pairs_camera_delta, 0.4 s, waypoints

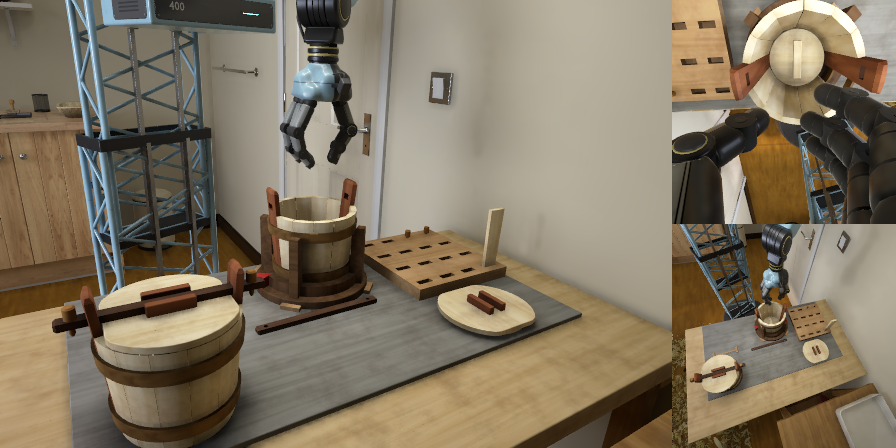R -30 -144 958, -3 94 33, -91 11 -39, 30, tips 0 -27 176, 30 37 178, 0 27 178, -30 36 178. Base. Camera 471, 3 -94 -34

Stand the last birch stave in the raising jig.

position x=+120 y=+18 z=+13 rotation rx=+0.3 ry=-27.8 rz=-9.3 grip=-1 thumb thumb_x=+0 thumb_y=+0 thumb_z=+0 index index_x=+0 index_y=+0 index_z=+1 middle middle_x=+0 middle_y=+0 middle_z=+0 ring ring_x=+0 ring_y=+1 ring_z=+0 | base forward=+0 left=-1 turn_left=+0.0
